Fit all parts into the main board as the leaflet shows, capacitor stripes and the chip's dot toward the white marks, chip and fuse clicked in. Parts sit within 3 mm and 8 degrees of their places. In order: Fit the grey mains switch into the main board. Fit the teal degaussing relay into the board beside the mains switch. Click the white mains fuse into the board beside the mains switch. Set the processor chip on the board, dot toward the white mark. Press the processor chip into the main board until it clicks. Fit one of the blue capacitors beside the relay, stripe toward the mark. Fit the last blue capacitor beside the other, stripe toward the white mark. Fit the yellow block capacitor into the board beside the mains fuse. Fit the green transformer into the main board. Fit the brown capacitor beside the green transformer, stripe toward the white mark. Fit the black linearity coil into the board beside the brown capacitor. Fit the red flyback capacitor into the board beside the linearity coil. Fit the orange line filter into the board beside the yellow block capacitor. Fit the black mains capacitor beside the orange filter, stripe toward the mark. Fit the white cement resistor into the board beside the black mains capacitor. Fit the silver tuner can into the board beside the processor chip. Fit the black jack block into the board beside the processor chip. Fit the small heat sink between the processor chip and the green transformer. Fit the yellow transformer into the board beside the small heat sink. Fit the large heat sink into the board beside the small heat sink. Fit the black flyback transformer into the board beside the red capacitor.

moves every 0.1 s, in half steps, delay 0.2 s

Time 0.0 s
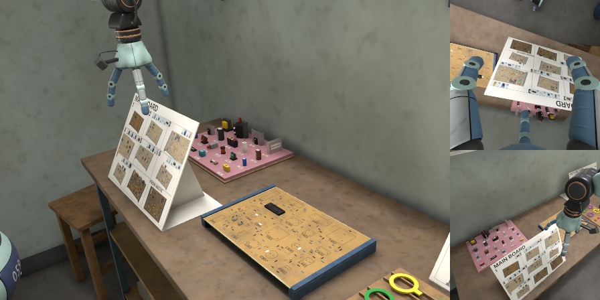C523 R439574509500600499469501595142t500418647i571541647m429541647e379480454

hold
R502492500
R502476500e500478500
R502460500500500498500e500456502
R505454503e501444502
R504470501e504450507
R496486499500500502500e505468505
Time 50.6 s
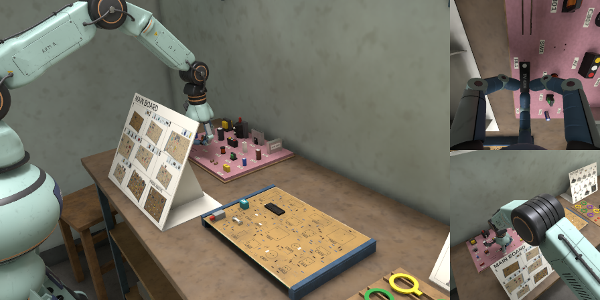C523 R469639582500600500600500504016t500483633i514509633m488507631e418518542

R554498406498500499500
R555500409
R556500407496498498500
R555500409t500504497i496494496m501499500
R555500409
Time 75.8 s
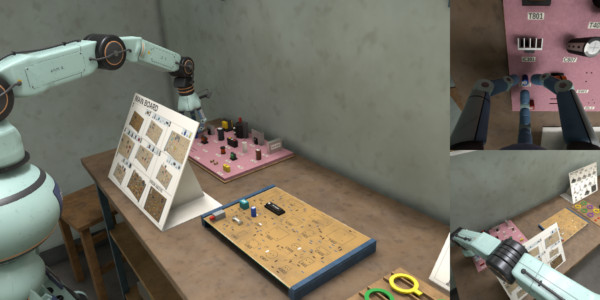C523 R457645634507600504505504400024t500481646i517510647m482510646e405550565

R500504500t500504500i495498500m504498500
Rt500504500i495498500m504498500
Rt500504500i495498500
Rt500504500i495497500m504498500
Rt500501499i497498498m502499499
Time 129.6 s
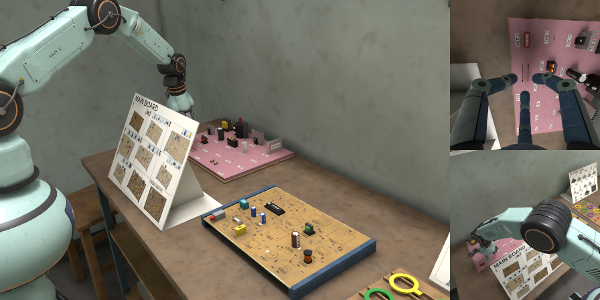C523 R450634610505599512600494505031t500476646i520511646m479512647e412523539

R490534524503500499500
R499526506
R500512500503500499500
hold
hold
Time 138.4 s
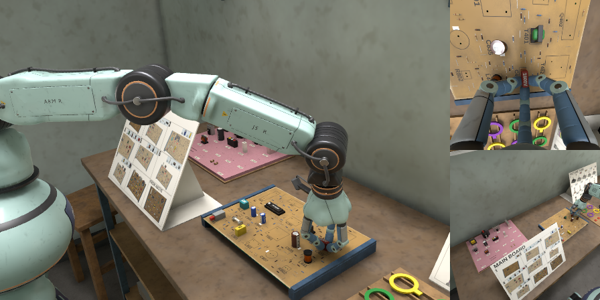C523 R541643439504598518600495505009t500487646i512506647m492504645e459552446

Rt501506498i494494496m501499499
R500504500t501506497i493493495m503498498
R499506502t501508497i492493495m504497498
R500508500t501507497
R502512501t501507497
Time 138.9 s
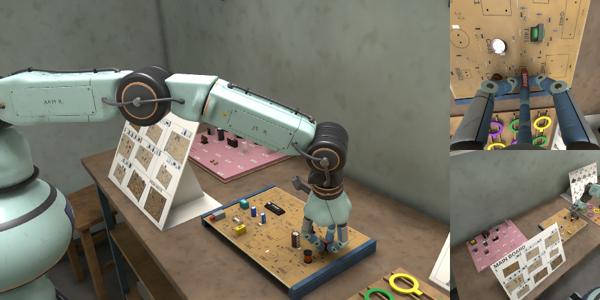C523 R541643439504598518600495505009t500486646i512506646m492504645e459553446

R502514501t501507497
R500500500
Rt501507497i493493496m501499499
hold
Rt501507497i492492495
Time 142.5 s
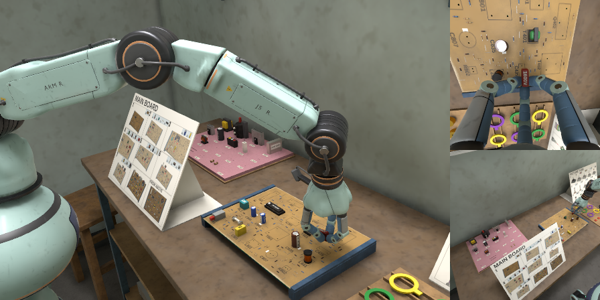C523 R541638439504598518600495504007t500487646i512507646m493503644e463534442

R488502519 B500488500
R489500517 B500490500
R490498515 B500492500
R492500512 B500494500
R496500507 B500496500
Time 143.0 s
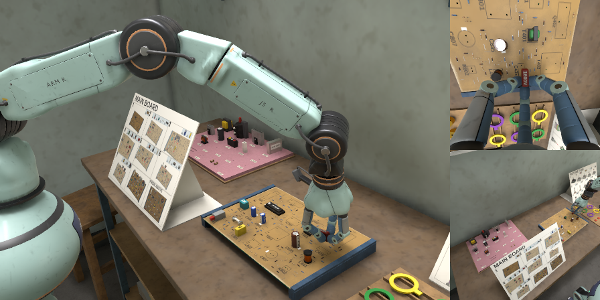C523 R541638439504598518600495505007t500487646i512507646m493503644e466529439

R498498504
hold
hold
hold
hold
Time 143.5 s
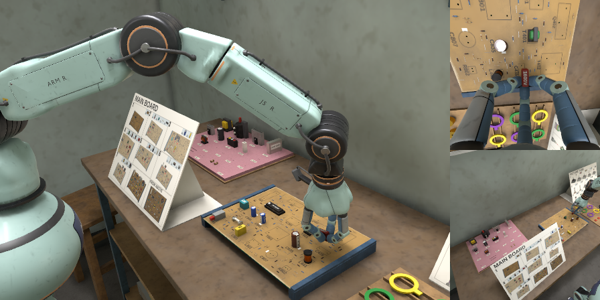C523 R541638439504598518600495505007t500487646i512507646m493503644e467528438

R501490498503502504500
R500482496507504508500
R501506494510504512500
R503534495512504513500
R501540498511504510500
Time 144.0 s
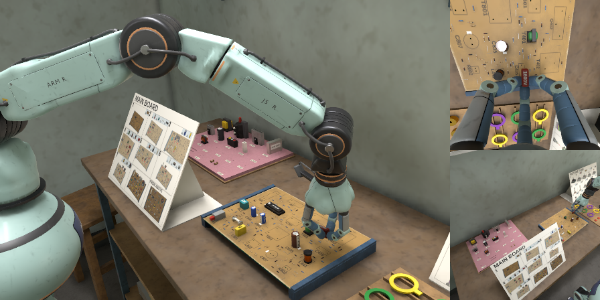C523 R542635439501598521600499502007t500487646i512507646m493503644e467529437

R500526500508504506500
R498512499
hold
hold
hold
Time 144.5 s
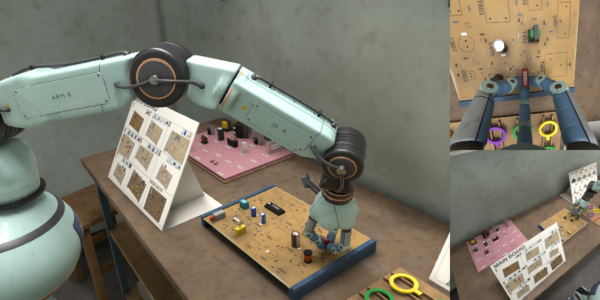C523 R541643438495596528600506500007t500487646i512507646m493503644e469541434

hold
R502504501501496503500
R504508500504492506500
R504512500504490509500
R501510498504492506500
R500508500
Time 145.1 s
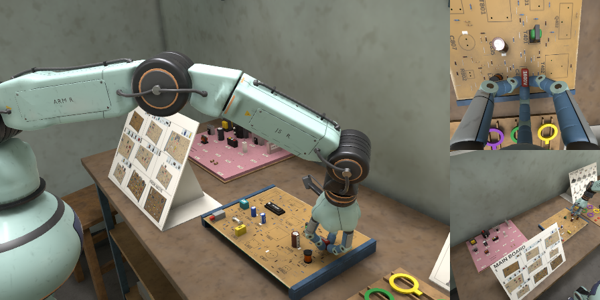C523 R542644438491595529600509504007t500487646i512507646m493503644e470545434

R500508500
R500508500
R500508500
R500506500
R500506500
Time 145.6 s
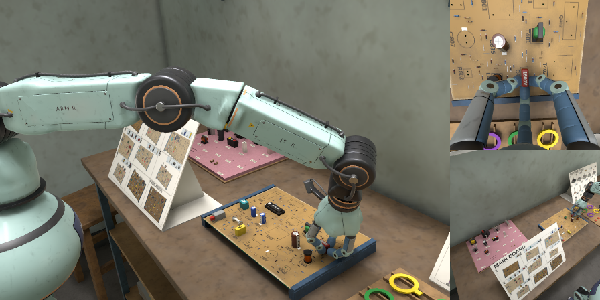C523 R542646438488595530599511506007t500487646i512507646m493503644e470552433

hold
R500500500
hold
hold
hold
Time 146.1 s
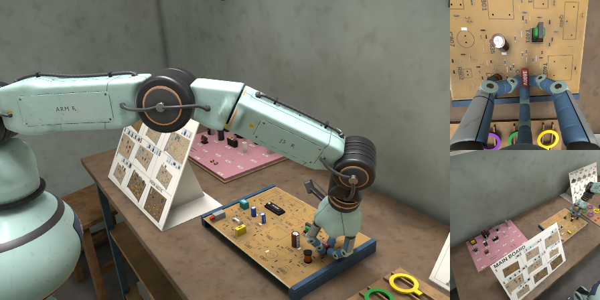C523 R542646438488595530599510506007t500487646i512507646m493503644e470552433

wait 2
Rt500505498i496495497
Rt500501500i499499500m501500500
Rt500498500i501501500m499501500
Rt500496500i503502500m497502500
Rt500493500i506503500m492504501
Rt500486500i513507500m486508502
Rt500490500i509505500m487508502
Rm487508502
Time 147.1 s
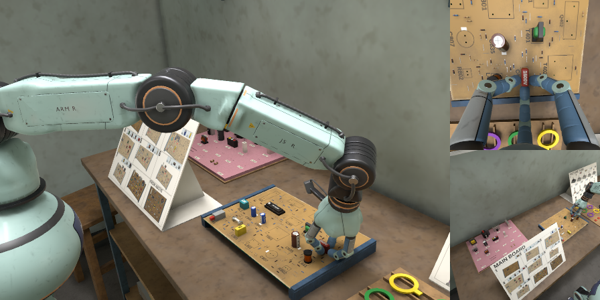C523 R542646438488595530599510506014t500482647i515509646m491505644e470552433

Rt500499500m487508503
Rm486509504
Rm485509504
Rm484510505
R501500498m483511505
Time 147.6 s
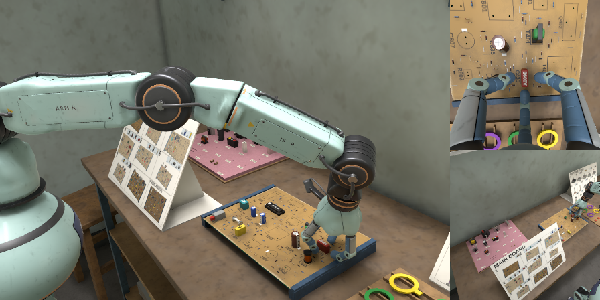C523 R542646439488595530599510506033t500472647i524513646m484509643e470552433

R502488496m482511505
R502474496m482511505
R499460497
R498454499m494504501
R500458500m507496499
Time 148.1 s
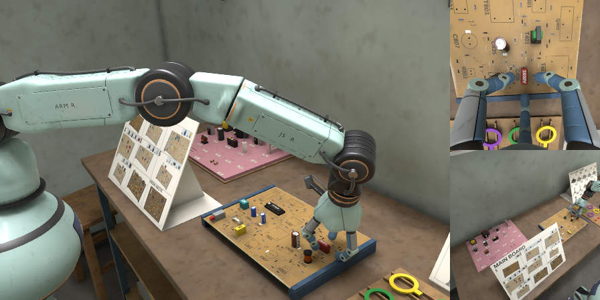C523 R542642438488595529599510506043t500472647i524514646m471517648e470549433

R500470500m511493498
hold
R500496500m506496498
hold
hold
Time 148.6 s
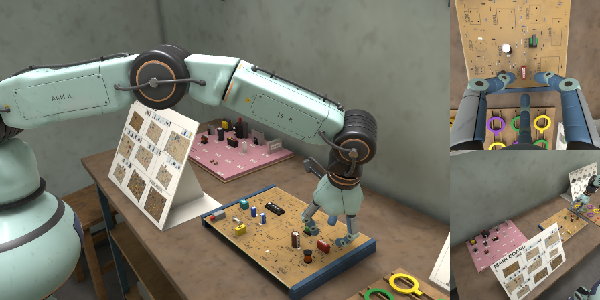C523 R542633438488595530599510506041t500472647i524514646m474515648e469542434

hold
B500503500
B500508500
B500513500
B500518500
R499500502 B500522500
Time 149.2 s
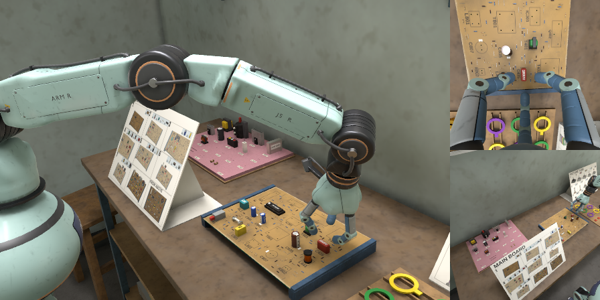C523 R541634440488595530599511506039t500472647i524514646m476514646e468542435

B500526500
B499529500
B499532500
B500534500
B500536500
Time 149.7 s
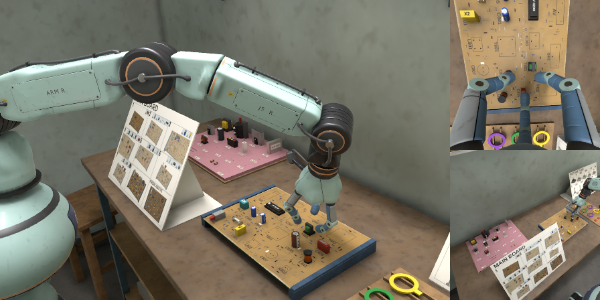C523 R533634452488595530599511506039t500472647i524514646m476514646e462542445

B500537500
B499537500
B499536500
B500535500
B500533500
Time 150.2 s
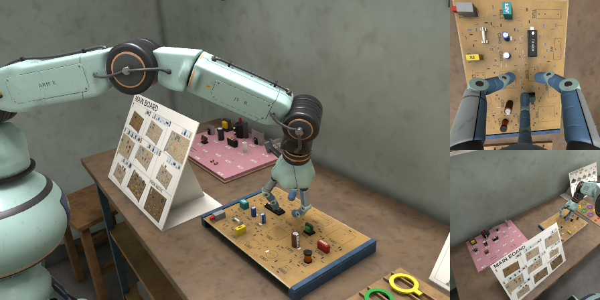C523 R523634469488595530599510506039t500472647i524514646m476514646e451542462

B500531500
B500528500
B500525500
B499521500
B499517500
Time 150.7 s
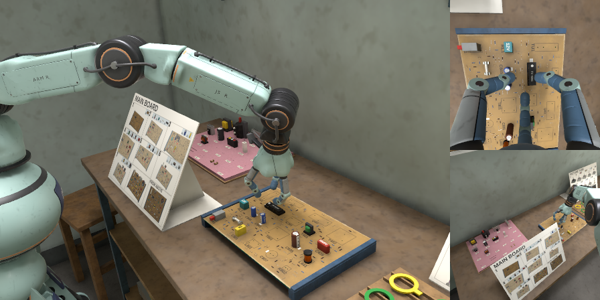C523 R514633483488595530599510506039t500472647i524514646m476514646e442542477

B500512500
B500507500
hold
hold
R492492521498500499500
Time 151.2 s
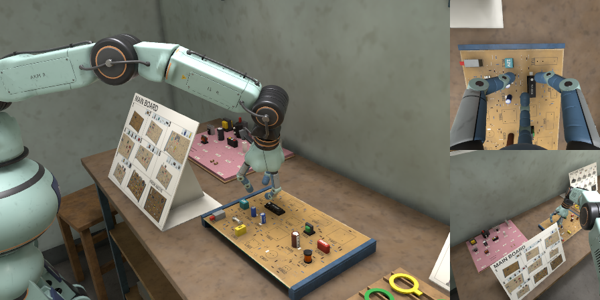C523 R510633489488595529599510506039t500472647i524514646m476514646e438542484

R485486548
R474486579495500497500
R467490597492500498500
R465492606492500498500
R465496605495500497500
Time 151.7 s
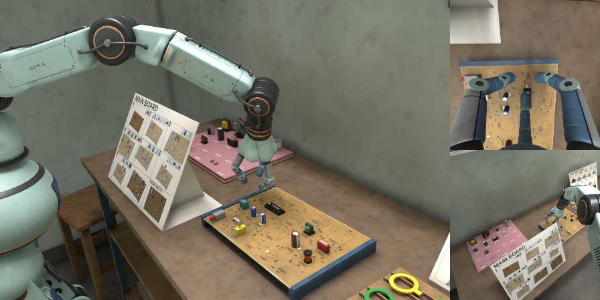C523 R506631501490596527599509506039t500472647i524514646m476514646e436532490

R463498605495500497500
R464498607494500499500
R464500607494500499500
R465500606493500496500
R465498606493502496500
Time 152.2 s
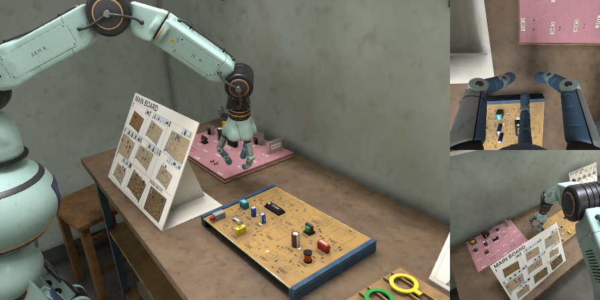C523 R496630530492598520600507506039t500472647i524514646m476514646e431519508

R462500606495500497500
R464500607495500497500
R464500607494500499500
R464500607494500499500
R464500607493500496500
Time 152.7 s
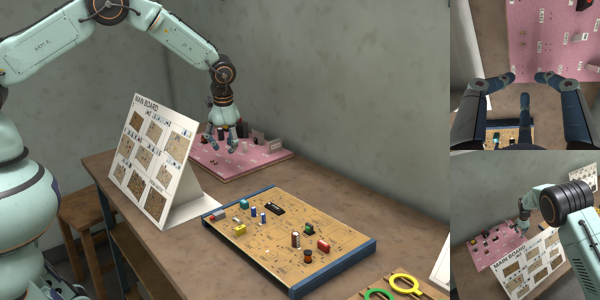C523 R487630559495599514600505505039t500472647i524514646m476514646e425515525

R465500606493500496500
R465500606495500497500
R465502606495500497500
R462506606495500497500
R462508606495502497500
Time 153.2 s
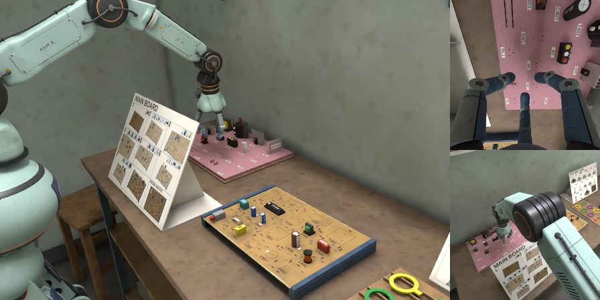C523 R477631588497600507600503504039t500472647i524514646m476514646e419518542

R464514603495502497500
R471526589495500497500
R476536571495500497500
R487538540
R496532513
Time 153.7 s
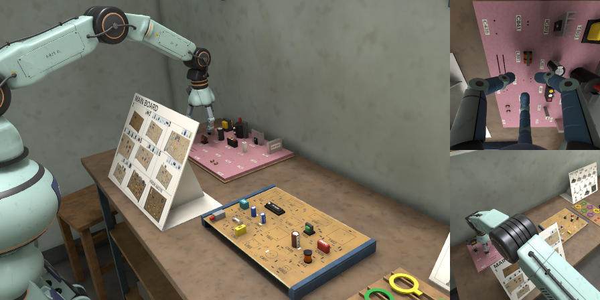C523 R468635614500600501600500504039t500472647i524514646m476514646e413531558

R502518501
R500506500
hold
hold
R501500498
hold
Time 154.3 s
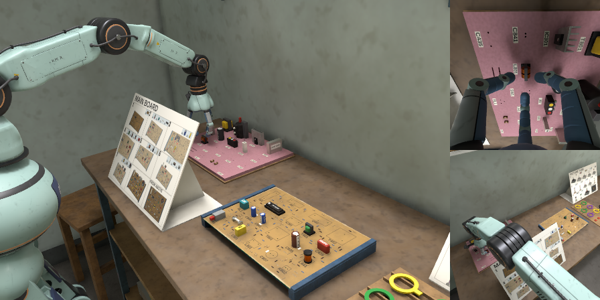C523 R467641618500600500600500503039t500472647i524514646m476514646e412539562

hold
hold
R501516503497498501500t500512500i490494500m510494500
R502532505
R501536503499500502500t500511500i490495500m510494500
R500526500t500504498i495497498m504498498
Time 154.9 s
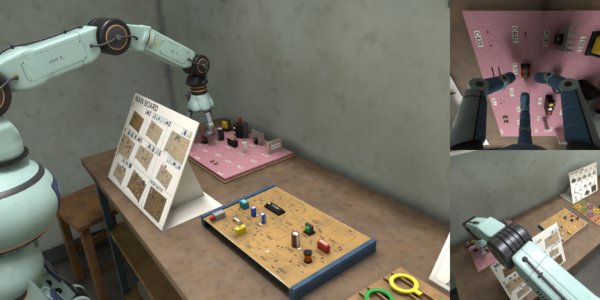C523 R467642618500600500600500504036t500474647i522513647m477513646e412540562

R500514500t500501500i499500500m503499500
Rt500504498i496497498m503498498
Rt500507498i492494496m507496497
Rt500508497i491493495m507496496
hold
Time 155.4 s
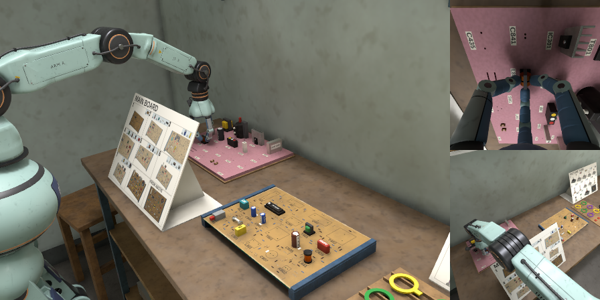C523 R467647618499600499600501504016t500484646i514510646m487508646e412546563

Ri492492496
Rm504498498
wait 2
R501488498
R502466492
R510444467t500505498i494492496m503499499
R516438437t500504498i496493497m501500500
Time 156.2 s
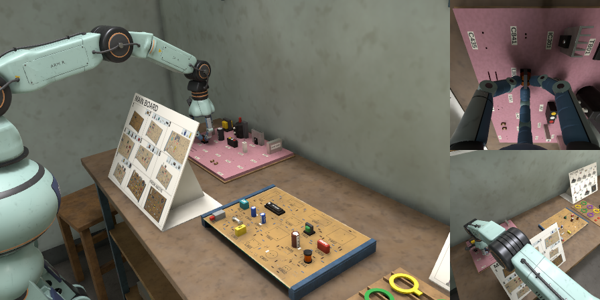C523 R467645618499600499600501504013t500485646i514509646m490506644e412544563

R520450411t500505498i495492497
R522468402i494492496m502499498
R524482398t500506497m503498498
R525488396498498499500t500507497i492492495m504498498
R526494394m503498499
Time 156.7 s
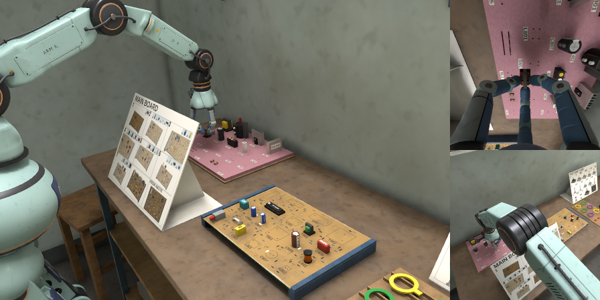C523 R472633597499600500600501504013t500484646i514508647m490506644e415524553

R524496394
R524500394
R524500394
R524500394
R525500396
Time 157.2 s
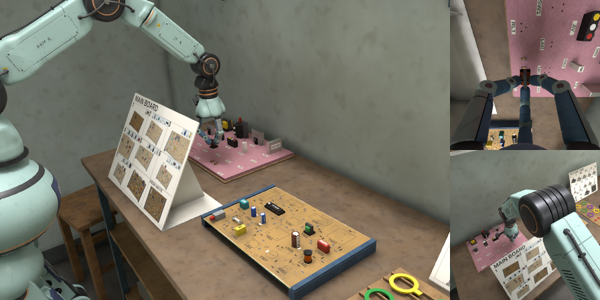C523 R479632568500600500600500505012t500485646i514508646m491506644e419514539

R525500396
R524500394500498500500
R523500395
R523500395
R522500393
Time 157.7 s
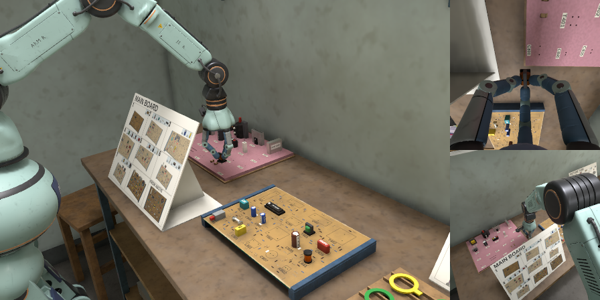C523 R485631540500600500600500506012t500485646i514508646m491506644e423510523

R522500394
R522500394
R523500395498498499500i492491495m502499499
R523500395
R522500394
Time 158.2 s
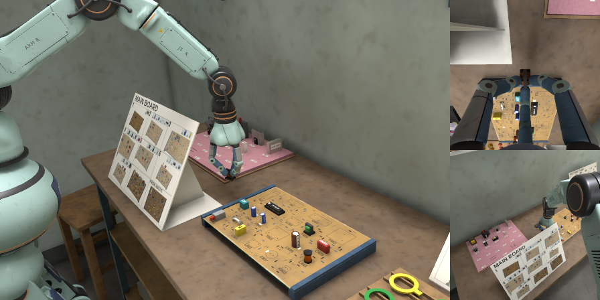C523 R492631510500600500600500506012t500485646i514508646m491506644e427510508

R520500394
R519500395
R522502394
R521504392
R520506394
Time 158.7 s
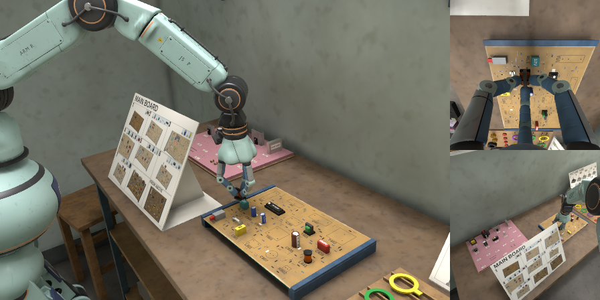C523 R497631482500600500600500507012t500485646i514508646m491506644e429514493

R518510397498498499500
R514520411
R512528428
R507530459t501508497m501499500
R503528486
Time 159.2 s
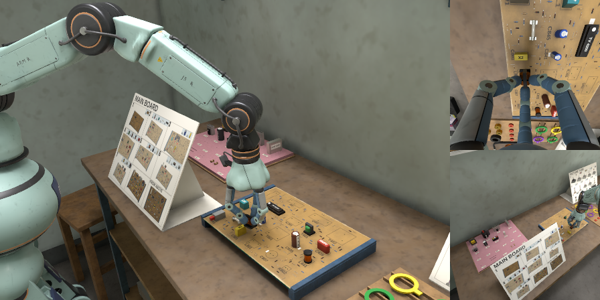C523 R502635455500600500600500508012t500485646i514508646m491506644e432524478

R500518500
hold
hold
Rt501506497i493492495m501499499
hold
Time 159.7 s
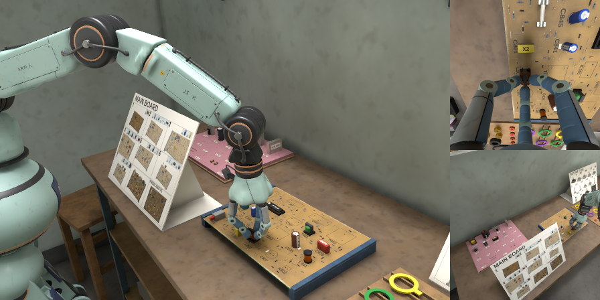C523 R503640451500600500600500508013t500485647i514508646m490506645e433530474

Rm500500499
Rt501507496i492492495m501499499
Rt501508496
hold
R503500499504504506500t501507497i492491495
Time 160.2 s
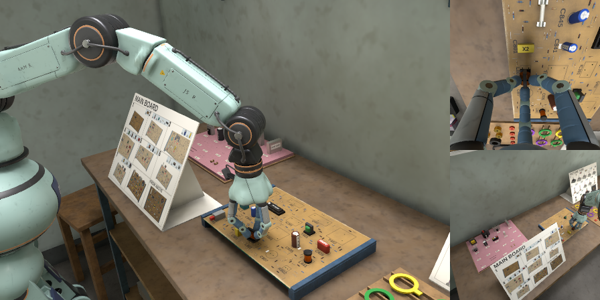C523 R503640452500600500600500508013t500485646i514508646m490506644e433530475

R504500497508508511500t501507497
R504502496510508512500
R504500497509506509500
R501500498504504504500
hold
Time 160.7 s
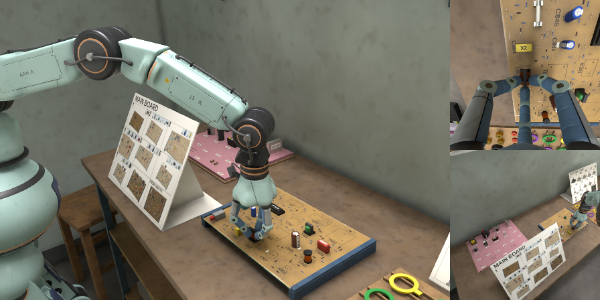C523 R503640451493600505600507503013t500485646i514508646m490506644e434536473

hold
hold
R500504500
R500508500
R500510500
R500508500
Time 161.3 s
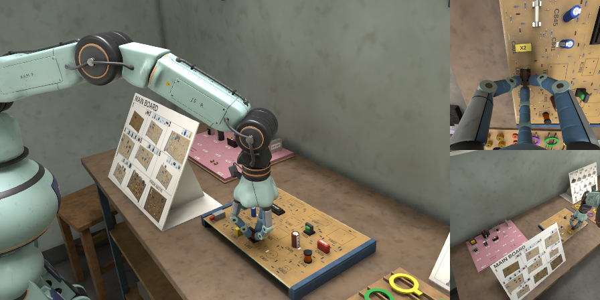C523 R503640451492599506600508502013t500485646i514508646m490506644e434538472

R500508500
R500510500t501507497i493492495
R500500500
hold
hold
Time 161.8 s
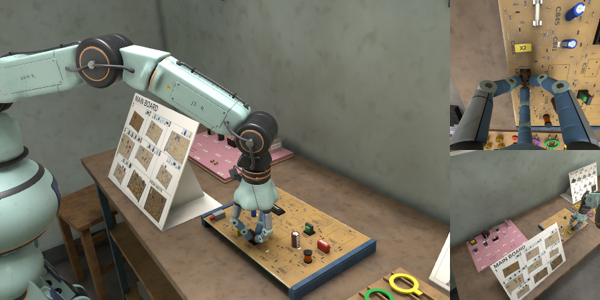C523 R503642451492599506600508502013t500484646i514508646m490505644e435540472

hold
hold
hold
R499500502
R500502504498496504500
R500502504497492505500
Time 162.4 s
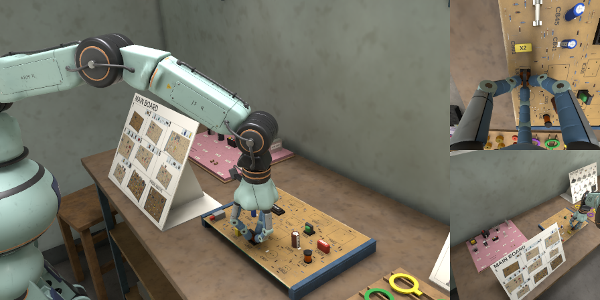C523 R503642451492599506600508502013t500485646i514508646m490505644e435539472

R499502502496492503500
R498500499
R501500498
Rt501508496m502500499
hold
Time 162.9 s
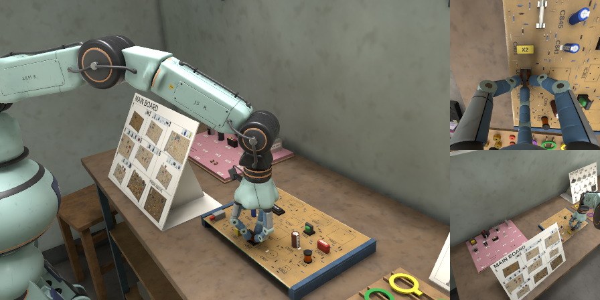C523 R503642451490599504599510506013t500485646i514508646m490505644e435540473

R502500501
hold
R500500500
R498502499
R498506499
R500508500
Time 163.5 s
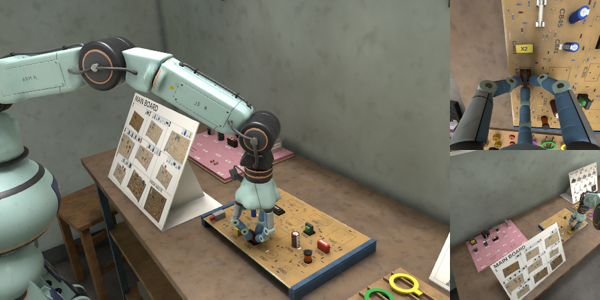C523 R503642451490599504599510506012t500485646i514508646m490506644e435541473

R500506500
R500504500t501507497i494492496
hold
hold
R500500500
hold
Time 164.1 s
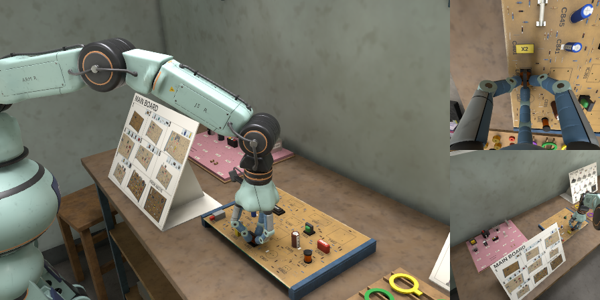C523 R503643451490599504599510506012t500485646i514508646m490506644e435542473

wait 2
Rt501506498i494493497
R500502500t500503499i498497499m501500500
R500504500t500499500i501500500m499500500
Rt500497500i502501500m497501500
Rt500495500i504502500m496503500
Rt500487500i511506500m488507501
Rt500486500i513507500m488507502
Rt500492500i507504500
Rt500498500m495503501
Rm497501501
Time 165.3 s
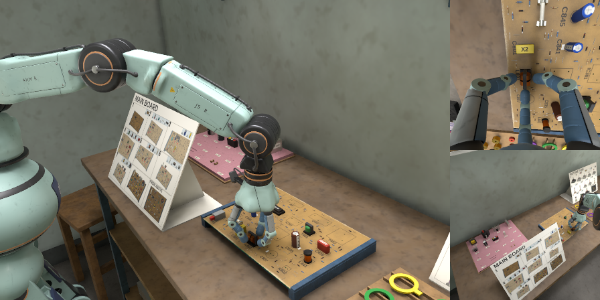C523 R503644451490599504599510506035t500473647i523513646m481511645e435542473

Rt500501500
hold
R500498500
R500480500
R500458504
R496448530501498498500
